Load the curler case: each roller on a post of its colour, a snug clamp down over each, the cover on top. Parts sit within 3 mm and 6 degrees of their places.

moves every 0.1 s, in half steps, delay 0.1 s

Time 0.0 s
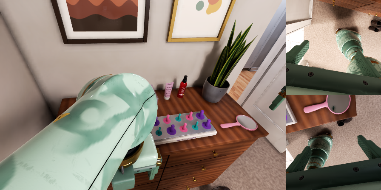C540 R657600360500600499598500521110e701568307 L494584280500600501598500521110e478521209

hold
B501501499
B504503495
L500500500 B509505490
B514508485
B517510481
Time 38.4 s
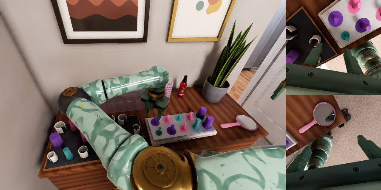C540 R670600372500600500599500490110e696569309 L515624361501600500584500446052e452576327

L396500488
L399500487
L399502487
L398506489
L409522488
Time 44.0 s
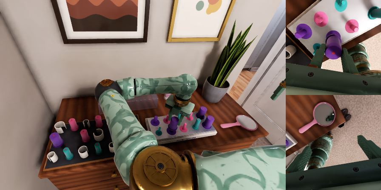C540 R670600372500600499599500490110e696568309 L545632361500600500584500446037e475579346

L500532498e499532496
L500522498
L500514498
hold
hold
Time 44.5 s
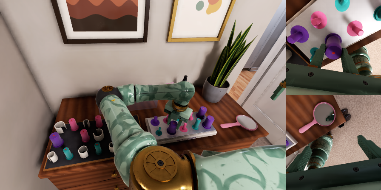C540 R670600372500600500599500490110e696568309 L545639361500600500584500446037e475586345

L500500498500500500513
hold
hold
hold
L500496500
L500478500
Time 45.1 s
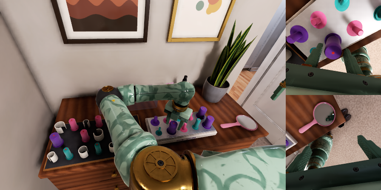C540 R670600372500600499599500490110e696568309 L545639361500600500584500446050e475586345

L496458499
L487444496
L471440489500500500486
L443452480
L416470471
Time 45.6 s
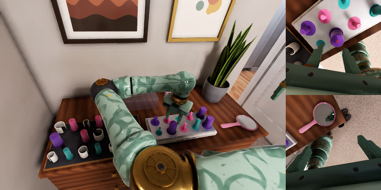C540 R671600372500600499599500490110e696568309 L541627360500600501584500446036e472578344

L404486467
L402494467
L402498467
L400500467
L400502467
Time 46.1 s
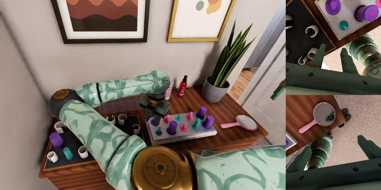C540 R670600372500600499599500490110e696568309 L514623351501600501584500446036e450575325

L400502467
L400500469
L400500469
L400500467
L400502467
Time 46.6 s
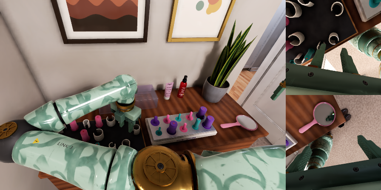C540 R670600372500600499599500490110e696568309 L487624342501600501584500446036e435574295

L400508469
L404518469
L417536474e504502430
L437552479e505508450
L464552488e503508472
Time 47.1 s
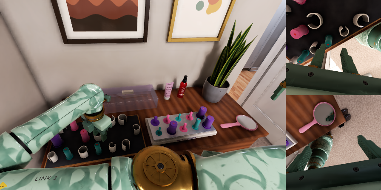C540 R670600372500600500599500490110e696568309 L462630334501600500584500446036e434573268

L485542495
L496522497
hold
hold
hold
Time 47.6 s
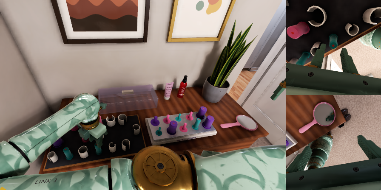C540 R670600372500600500599500490110e696569309 L458637332500600500584500446036e434574265

hold
hold
hold
L500500502
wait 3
L502508498
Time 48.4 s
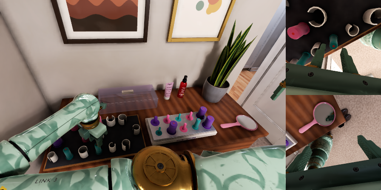C540 R670600372500600499599500490110e696569309 L458637333500600500584500446036e434574265

L502518498
L500526498
L500532498
L500528500
L500518500
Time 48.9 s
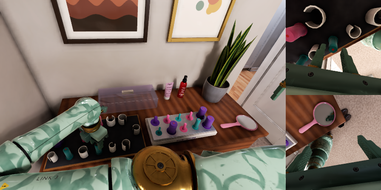C540 R670600372500600500599500490110e696569309 L458643333500600500584500446036e434574266

L500508498
L500502498
hold
L500500500500500500464
hold
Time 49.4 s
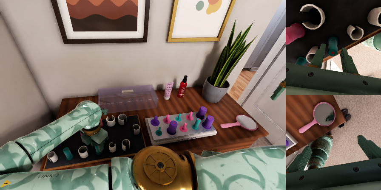C540 R670600372500600500599500490110e696569309 L458646332500600500584501446036e434574267

hold
hold
L500494500
L500476500
L500454500
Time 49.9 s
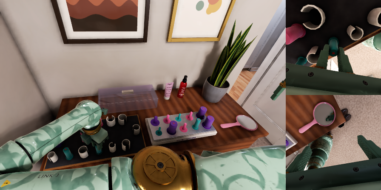C540 R670600372500600499599500490110e696569309 L458645333500600500584500446021e434574267

L506432501e501498494
L517420507e500500512
L543430520
L571448535
L588470544
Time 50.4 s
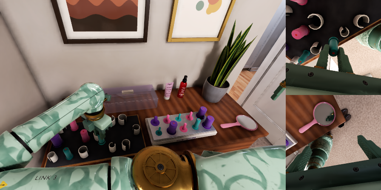C540 R670600372500600500599500490110e696568309 L465626336500600501584501446021e434573269

L593484547
L596492545
L596498545
L596500545
L595500547
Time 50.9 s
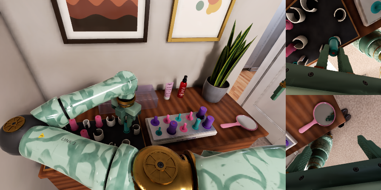C540 R670600372500600500599500490110e696568309 L492623349499600500584500446021e437575299

L595500547
L596498545
L594498545
L593500547
L595500549
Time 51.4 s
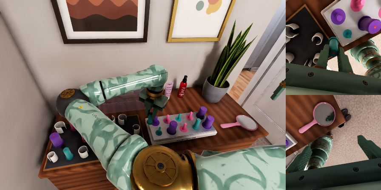C540 R670600372500600500599500490110e696568309 L518623362499600500584500446021e453577328

L595498547
L593498547
L593500547
L591502546
L586504543
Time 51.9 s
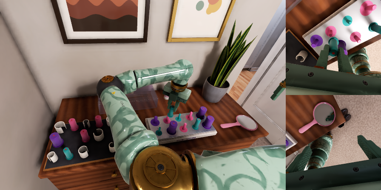C540 R670600372500600500599500490110e696568309 L545624375499600499584500446021e477576346

L565508534
L543508524
L518506511
hold
hold
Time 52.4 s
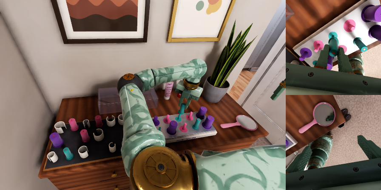C540 R670600372500600499599500490110e696568309 L558625382500600500584500446021e493577352

hold
hold
hold
L498504500
L498510500
L500516500
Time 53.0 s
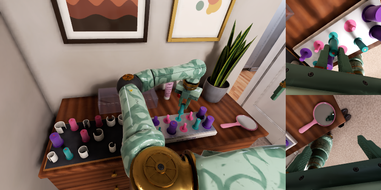C540 R670600372500600499599500490110e696568309 L558626382500600500584500446021e493577352

L500522498
L500532498
L500538498
L500536500
L500532500
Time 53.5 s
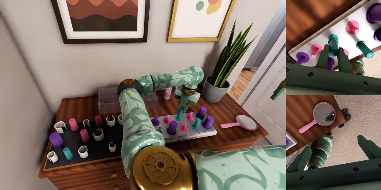C540 R670600372500600499599500490110e696568309 L558635382500600500584500446021e493582352

L500524498
L500514498
L500506498
hold
hold
L500502500500500500513
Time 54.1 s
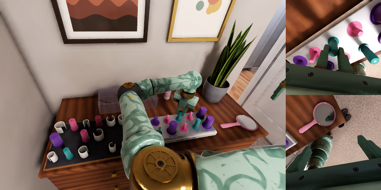C540 R670600372500600500599500490110e696568309 L558639382500600500584500446021e493586352

hold
hold
hold
L498486498
L498464498
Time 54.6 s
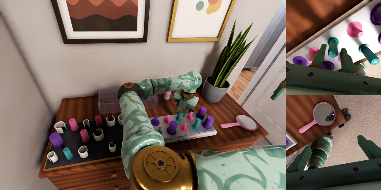C540 R670600372500600499599500490110e696568309 L558639382500600500584500446034e493586352

L490442498
L472430497e476460498
L444434494500500500510e451464488
L416452492e429474476
L398470489e417486465
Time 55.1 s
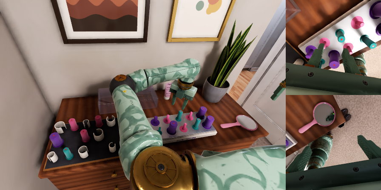C540 R671600372500600499599500490110e696569309 L549623381500600501584500446044e486577351

L393486488
L392494490
L390498489498500502500
L391500487
L391500487
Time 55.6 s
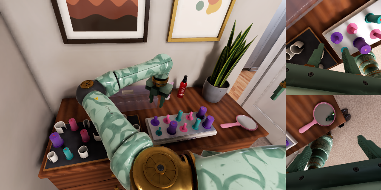C540 R670600372500600499599500490110e696569309 L520621378500600500584500446044e463575338

L390500489
L392500490
L393500488
L392500490
L392500490
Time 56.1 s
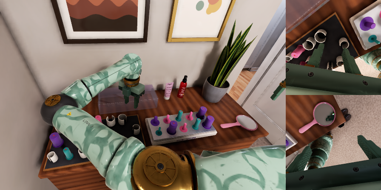C540 R670600372500600499599500490110e696569309 L489621375500600500584500446044e447576320

L392502490
L394506490
L396516488
L406534490
L422558493
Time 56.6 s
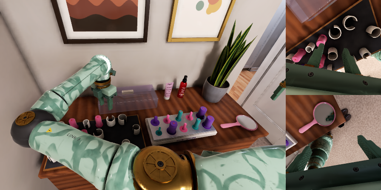C540 R670600372500600500599500490110e696569309 L460624372500600500584500446044e438576305

L446564495
L474554498
L492534499
L500514498
hold
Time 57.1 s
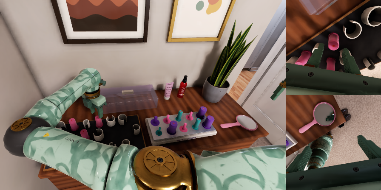C540 R670600372500600499599500490110e696569309 L449637371500600500584500446044e437578300

hold
hold
L500508500
L500518498
L500528498
L500532498
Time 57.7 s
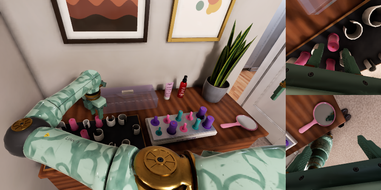C540 R670600372500600500599500490110e696569309 L450639371500600500584500446044e437579300

L502528498
L500518500500500498500
L500508500
hold
L500500498
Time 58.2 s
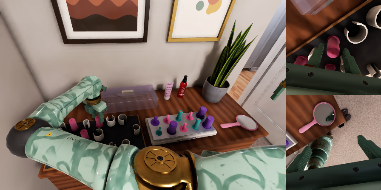C540 R670600372500600500599500490110e696569309 L450646371500600500584500446044e437580300

L500500498500500500460
L500500500500500500460
L500498500500500500460
L500498498500500500490
L500486498500500500490
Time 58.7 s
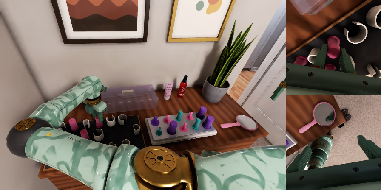C540 R670600372500600499599500490110e696569309 L450646371500600500584500446029e437580300

L500466500500500500490
L500438500
L500414500
L508410499500500502500
L524422502
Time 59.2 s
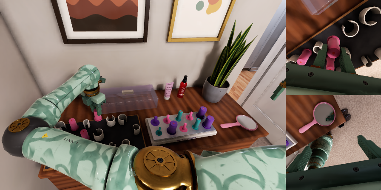C540 R670600372500600499599500490110e696569309 L450630371500600500584500446029e437578299

L552442507
L581464510
L600480511
L606492510
L608498510
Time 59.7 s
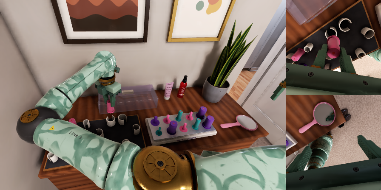C540 R670600372500600499599500490110e696569309 L470619373499600500584501446029e440577307

L605498512
L606500510
L606500510
L606498510
L605498512
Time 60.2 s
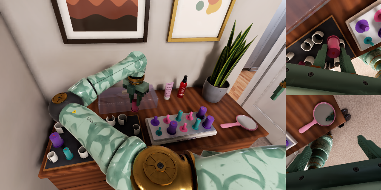C540 R670600372500600499599500490110e696569309 L500619377499600500584500446029e449577324

L605500512
L606500510
L606498510
L605498512
L605498512
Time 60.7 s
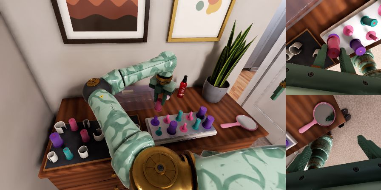C540 R670600372500600500599500490110e696569309 L529619380499600499584500446029e467575341

L605498512
L605500512
L605500512
L604506512502500498500
L602514511
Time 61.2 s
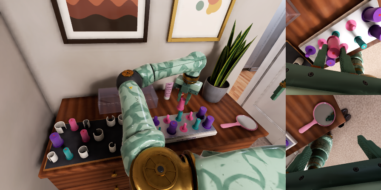C540 R670600372500600499599500490110e696569309 L559619384499600499584500446029e492573352

L580522508
L548528506
L520524503e522526502
L504512501
hold
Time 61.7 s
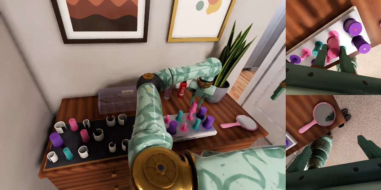C540 R670600372500600499599500490110e696569309 L575625386500600500584500446029e510577355

hold
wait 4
L498500498
hold
hold
hold
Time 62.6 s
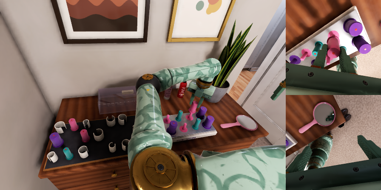C540 R670600372500600499599500490110e696569309 L574625386500600500584500446029e509577355

L500504498
L500510498
L500516498
L500524498
L500532498
L500536500
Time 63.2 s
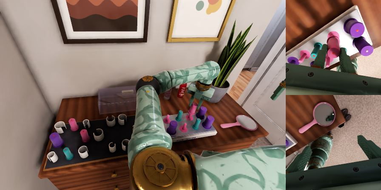C540 R670600372500600499599500490110e696569309 L574629385500600500584500446029e509580355

L500536500
L500532498
L500522498
L500514500
L500506500
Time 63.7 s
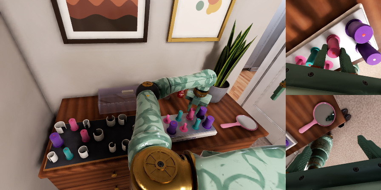C540 R670600372500600499599500490110e696569309 L574639385500600500584500446029e510586354

hold
hold
L500500498500500500513
hold
hold
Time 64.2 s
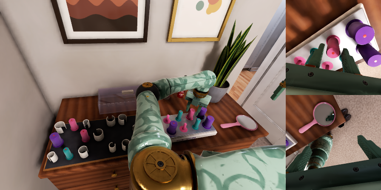C540 R670600372500600499599500490110e696569309 L574640385500600500584500446042e510586354

hold
L498488500
L498466500
L492442499
L481426493
L458428487500500500503
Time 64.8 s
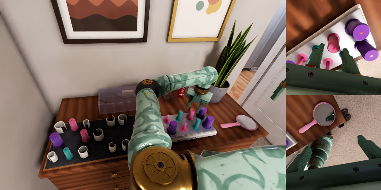C540 R670600372500600499599500490110e696569309 L574633385500600500584500446042e509582354

L426446479
L405466474
L395482472e399496474
L395492472
L396500470
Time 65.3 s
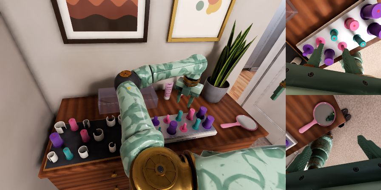C540 R670600372500600499599500490110e696569309 L554619380501600501584500446045e488574351

L394500470
L393500471
L393500471
L394502470
L396502470
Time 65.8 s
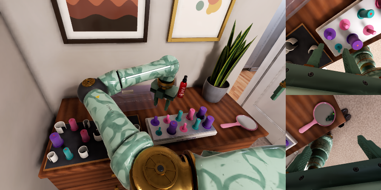C540 R670600372500600499599500490110e696569309 L525619372501600501584500446045e462574337

L396502470
L394500470
L394500470
L393500471
L395502472
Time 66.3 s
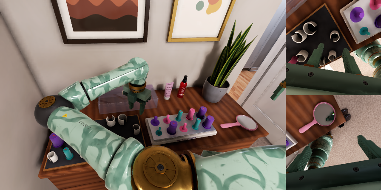C540 R670600372500600499599500490110e696569309 L496619364501600501584500446045e443575315

L397500472
L396500470
L396502470
L397502472
L399508473
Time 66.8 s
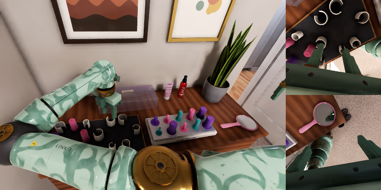C540 R670600372500600499599500490110e696569309 L467619356501600501584500446045e435574291

L401520473
L411540477
L430562482
L453568488
L479556492
